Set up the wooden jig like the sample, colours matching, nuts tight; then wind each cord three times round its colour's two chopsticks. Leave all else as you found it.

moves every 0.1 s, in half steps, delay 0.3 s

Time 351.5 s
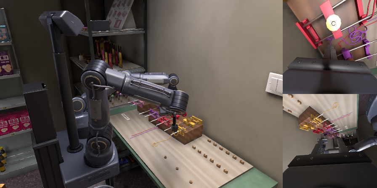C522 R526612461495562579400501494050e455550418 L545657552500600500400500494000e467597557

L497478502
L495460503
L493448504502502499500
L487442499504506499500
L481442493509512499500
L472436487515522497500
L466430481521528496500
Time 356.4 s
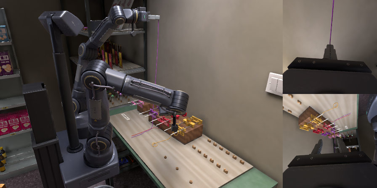C522 R526612461495562579400501494050e455550418 L519511534588510547453500588000e414549542

L496636501488496522500
L494638499488498522500
L493636497488498522500
L493638500488496522500
L494632499490496518500
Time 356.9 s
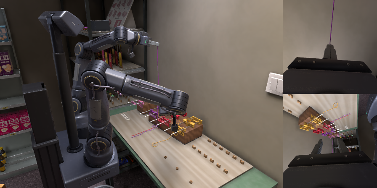C522 R526612461495562579400501494050e455550418 L518550534582534547450501587000e408549549

L494634499491496515500
L494630499492496513500
L494624499493498512500
L496624501495498508500e529506505
L494624502495496508500
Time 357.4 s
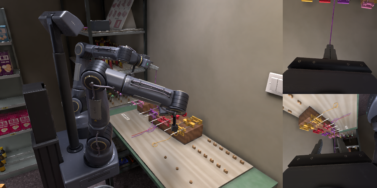C522 R526612461495562578400501494050e455550418 L518581533575547546447500585000e409549550

L494624499494496506500
L494622499496496505500
L494620499496498505500
L493616500497496507500
L493606500496496505500
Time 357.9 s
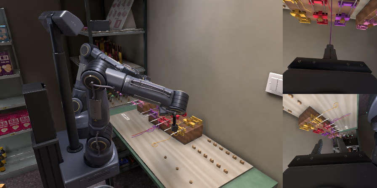C522 R526612461496562578400501494050e455550418 L517617533570554547444500583000e418551550

L494582499498498504500
L497548499
L496522501
hold
hold
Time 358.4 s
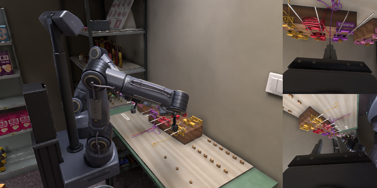C522 R526612461495562578400501494050e455550418 L516637533567557547443500582000e431556547

hold
hold
hold
hold
hold
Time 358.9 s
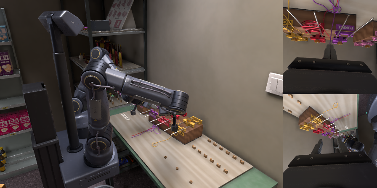C522 R526612461495562579400501494050e455550418 L516638533567557547443500582000e431556547

hold
hold
hold
hold
hold
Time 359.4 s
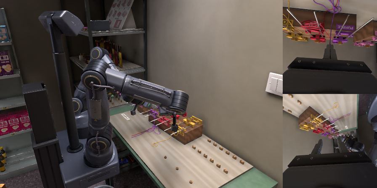C522 R526612461495562579400501494050e455550418 L516638533567557547443500582000e431556547

hold
hold
hold
hold
hold
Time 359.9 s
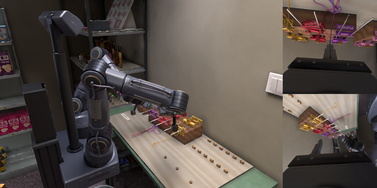C522 R526612461495562579400501494050e455550418 L516638533567557547443500582000e431556547

L489502512
L475506528
L455512551
L436518570
L426522581498498501500
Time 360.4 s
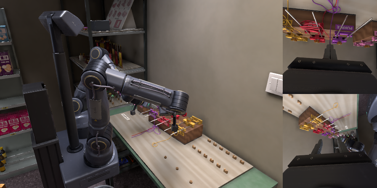C522 R526612461495562579400501494050e455550418 L514639535567557547443500582000e429555548

L427528579
L437550560
L446578538
L459598510
L475600490
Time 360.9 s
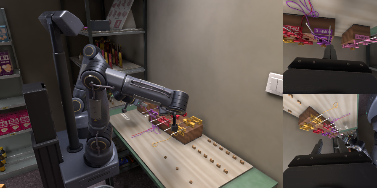C522 R526612461495562579400501494050e455550418 L498646553567558547442500582000e418553556

L492588469
L512564452
L535532432
L552510416
L561498407
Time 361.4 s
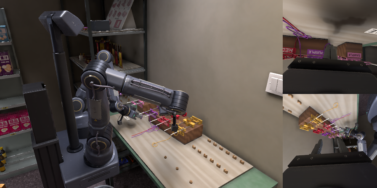C522 R526612461496562578400501494050e455550418 L494670548566558547442500581000e442565555

L560492413
L552470440
L541442468
R497498502 L531414496
L524400515
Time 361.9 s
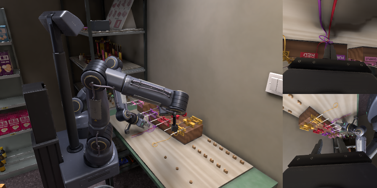C522 R526612460495562578400501494050e455550418 L508668529566558548442500581000e452570542

L509404535
L488424548
L460456567
L438480581
L428496587
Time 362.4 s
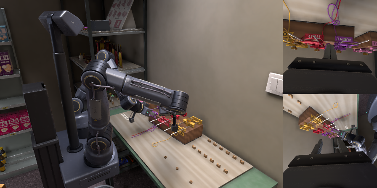C522 R526612461495562579400501494050e455550418 L512645535566558547442500582000e436559549

L429500582
L445500562
L462500541
L481500519
hold
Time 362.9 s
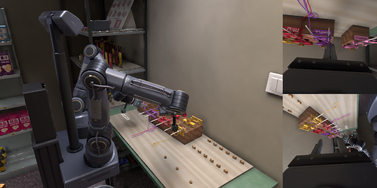C522 R526612461495562579400501494050e455550418 L496644554567558547442500582000e416553558

hold
hold
hold
hold
hold
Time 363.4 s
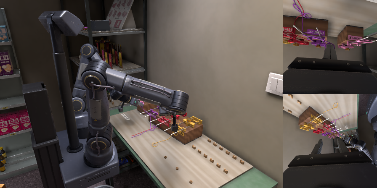C522 R526612461495562578400501494050e455550418 L495644556566558547442500582000e413553559

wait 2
L493514497501500497500
L491536497501502497500
L486568493
L483590489
L485598484
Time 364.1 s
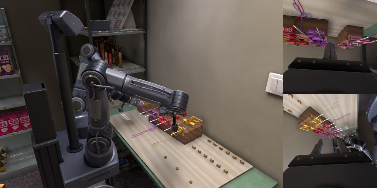C522 R526612461495562578400501494050e455550418 L495646555567557547442500582000e416554559

L494588476
L514560452
L540530429
L556508411
L560500409
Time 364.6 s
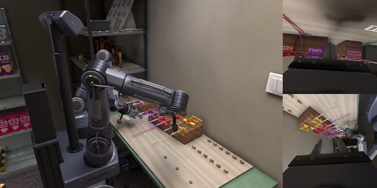C522 R526612461496562578400501494050e455550418 L494669549567557547443500582000e443567558

L557486420
L549470437500500500500
L539438468
L527410497
L515394519
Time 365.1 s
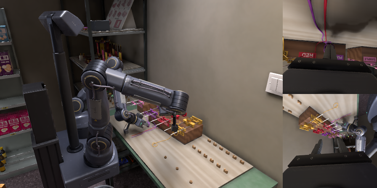C522 R526612461495562578400501494050e455550418 L508668529567557547442500582000e453572545

L504400531
L479430552
L453462571
L434486586
L430500586
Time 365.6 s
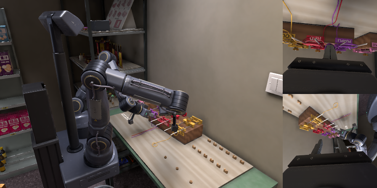C522 R526612461495562579400501494050e455550418 L512647532567557547443500582000e436560552

L434522574
L443546556
L459576529
L473598506
L489600483
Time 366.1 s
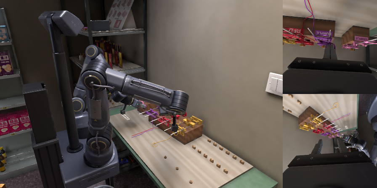C522 R526612461495562579400501494050e455550418 L496647551568557547443500582000e420555561

L504584469
L526550445
L544522421
L555504409
L560500406
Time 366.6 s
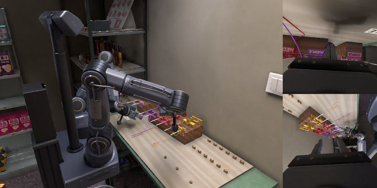C522 R526612461496562578400501494050e455550418 L493669550567557547443500582000e445570560

L561498407
L562498405
L560500406
L556500413
L543498434
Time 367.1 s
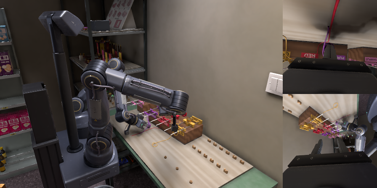C522 R526612461496562578400501494050e455550418 L510670524567557547442500582000e457576543

L525498458
L498498501
L475498535
L454494568
L445488581
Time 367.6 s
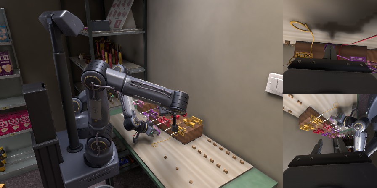C522 R526612461495562579400501494050e455550418 L519671510567557547442500582000e462581534

L459466572
L482440553
L503412534
L521404525499500503500
L541424530495500508500
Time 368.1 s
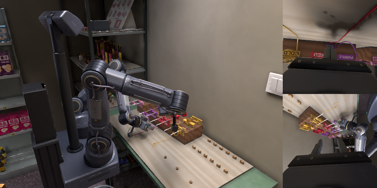C522 R526612461495562579400501494050e455550418 L510666526568557547443500582000e452571546

L558458541490500514500
L568486549488500518500
L573500553486500519500e511526543
L573508553484500520500e522536541
L568508549486500519500e525538534
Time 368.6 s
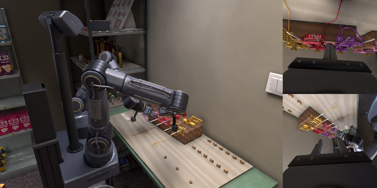C522 R526612461495562579400501494050e455550418 L520649534563564544443500582000e441565556

L553504537490500514500
L536502526492500510500
L516500513
hold
hold
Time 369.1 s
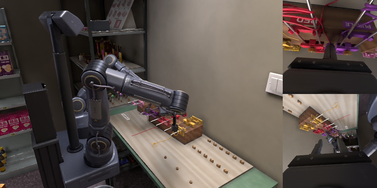C522 R526612461496562578400501494050e455550418 L537651546552577536442500582000e447573563

hold
hold
hold
hold
hold
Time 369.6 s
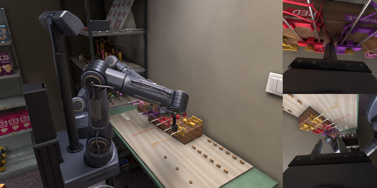C522 R526612461495562579400501494050e455550418 L538651547551578535442501582000e447573563

hold
L491492497501504504500
L482482490503508508500
L466466484504516514500
L455458479507524522500
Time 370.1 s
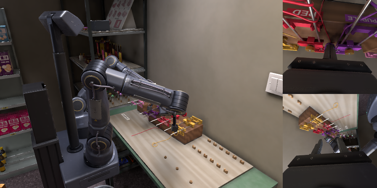C522 R526612461495562579400501494050e455550418 L537650546550579535444499583000e446573563

L451466484510538530500
L452482488511550536500
L455494493511556538500
L455496493510560541500e491512527
L453494495508562538500e492514529
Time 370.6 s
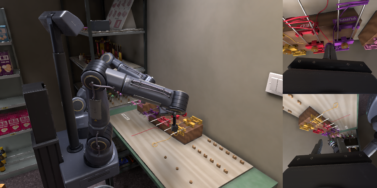C522 R526612461495562579400501494050e455550418 L528644543542586529468484593000e440569566

L453496495507564536500e492514529
L456498498505566533500
L458502501502568532500
L463510512500568529500
L468516521500568526500
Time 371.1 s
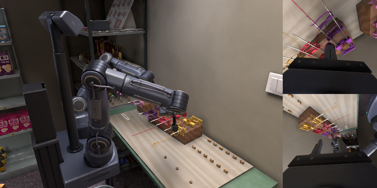C522 R526612461495562579400501494050e455550418 L517643541524596517528477593000e437572572

L475520524500562522500
L480520518498548516500e502528529
L486530512498530511500
L492540505497516507500
L496546501496508505500
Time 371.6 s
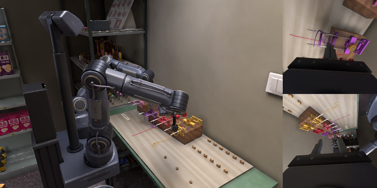C522 R526612461495562579400501494050e455550418 L510647545510599507576488564000e436577580

L492544495498506504500
L481530489498504504500
L468516480498502504500
L462504475498500504500
L457502471498500504500
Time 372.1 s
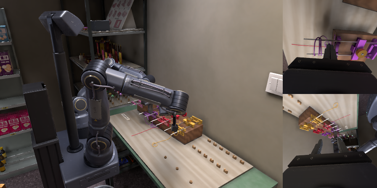C522 R526612461495562578400501494050e455550418 L507657545505600504582493557000e439582582

L457500471496500505500
L458498472e489494505
L458498472496500505500
L457498471498502504500
L454492463497508502500
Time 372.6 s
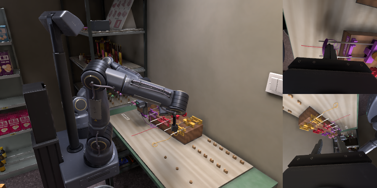C522 R526612461495562578400501494050e455549418 L497658537502600501582498557000e436579583

L452486452498514501500
L450482449498518501500
L453482450500520500500
L459484460500516500500e496492491
L471488471500512500500
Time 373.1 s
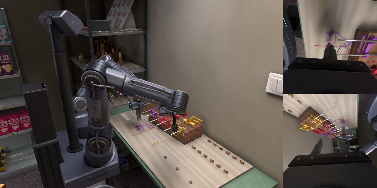C522 R526612461495562578400501494050e455549418 L486656528500600500587500550000e433575581

L484494487
hold
L497500499
hold
hold
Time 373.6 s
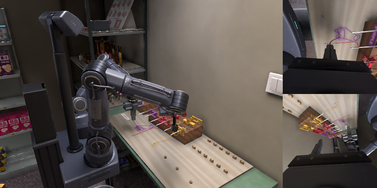C522 R526612461495562578400501494050e455550418 L480654521501600500591499542000e432573579

hold
hold
hold
hold
L502486499502504499500
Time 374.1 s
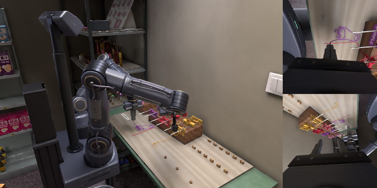C522 R526612461495562578400501494050e455550418 L480654521500600500591500542000e432574579

L506468498504512495500
L514440496510522489500
L517416494515530483500
L522396490519536481500e481468474
L525388491521538481500e485472474
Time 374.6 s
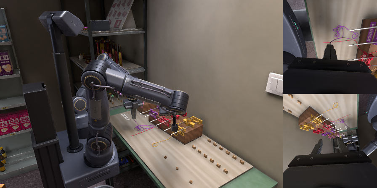C522 R526612461495562578400501494050e455550418 L482648521504600503594495535000e431571578

L528384491524540482500e488472470
L526384493526540481500e489474469
L524382494528538481500e491476468
L524382496530536480500e491478468
L525374498534536478500e488476467
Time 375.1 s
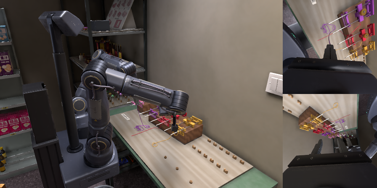C522 R526612461495562579400501494050e455550418 L490617519526595518597475495000e427564570

L525368502536536474500e485476469
L524364508540534474500e482478469
L524358511542532473500e476476468
L523358509544528472500e468472461
L523356509544526472500
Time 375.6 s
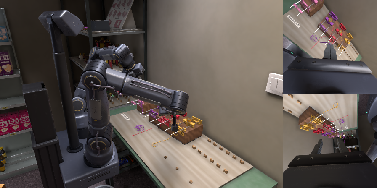C522 R526612461495562578400501494050e455550418 L496587519549581532585465460000e424558562

L525356512544522472500
L527358516542518473500
L530358521536514472500
L533360521530512469500e506496480
L536362526524508468500e514500481
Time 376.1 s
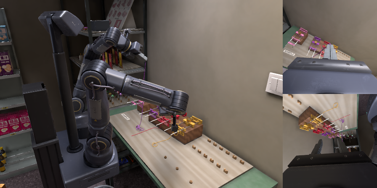C522 R526612461495562578400501494050e455550418 L503547522574549545563469429000e419553553

L539362530521506467500e518500476
L539364530520504468500e519502471
L537362528519504466500e525502465
L536372526517504467500e530504461
L531386523515504471500e529506457
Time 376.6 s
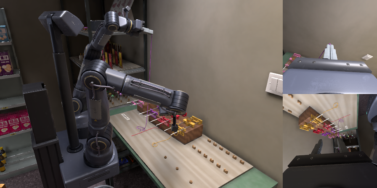C522 R526612461496562578400501494050e455550418 L512516528585521547552470420000e422552547

L522412519512504478500e524506460
L514444510509502485500e516506470
L506474506
hold
hold
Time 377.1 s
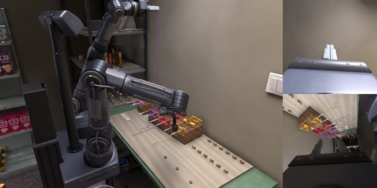C522 R526612461495562578400501494050e455550418 L519491533589499546544469415000e428553536

L496498501
hold
hold
L496498501
L494498502499502498500
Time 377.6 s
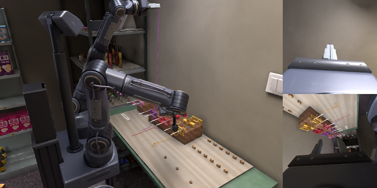C522 R526612461495562579400501494050e455550418 L519490534589497546543470415000e429553535

hold
hold
hold
hold
hold
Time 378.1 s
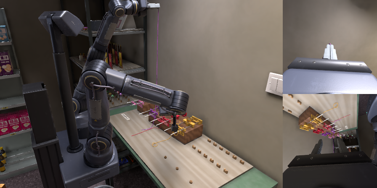C522 R526612461495562579400501494050e455550418 L519490534589497546543469415000e428553536

hold
hold
hold
hold
hold
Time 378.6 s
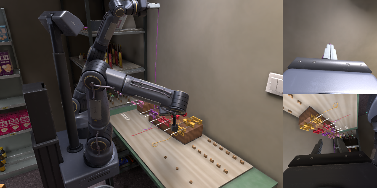C522 R526612461495562579400501494050e455550418 L519490534589497546543469415000e428553536

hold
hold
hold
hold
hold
